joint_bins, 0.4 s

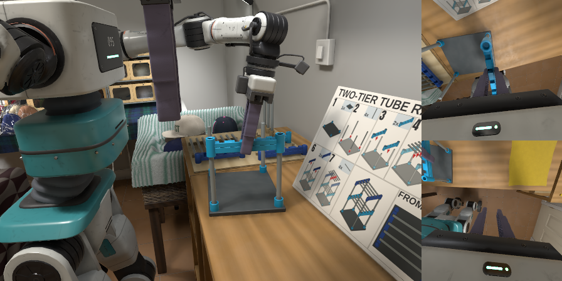R joints 143 80 -107 121 -63 115 -135, 300 -365 337, 0 0 -100, 1 -100 0, 30. L joints 96 -6 -95 62 -72 93 -115, 437 -77 172, -21 1 -98, -4 -100 0, 17. Torso joints 382. Base. Camera 333 -706 406, 4 95 -32, 100 -6 -6

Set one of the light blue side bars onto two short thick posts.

128 128 128 128 128 128 128 59 127 128 128 128 128 127 128 60 128 128 128 128
